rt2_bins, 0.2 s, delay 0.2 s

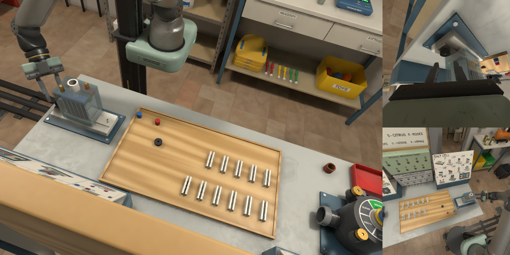R -188 -457 85, 51 -45 -73, 66 75 0, 36. Base. Camera 333 -896 757, -7 59 -81, 95 28 13

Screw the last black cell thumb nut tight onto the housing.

0 139 128 128 128 128 128 172 116 129 128
